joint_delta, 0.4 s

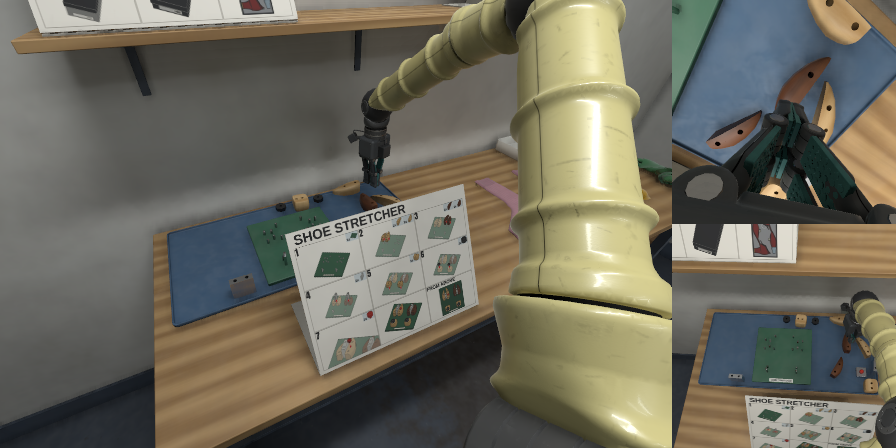R joints 137 35 1 82 -32 -55 -17, 789 -573 130, -1 0 -100, 21 -98 0, 0. Torso joints 580. Base. Head -31 39. Camera 123 -44 639, 66 -40 -63, -51 -86 0

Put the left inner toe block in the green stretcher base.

R497518497481494489465539 B500500500
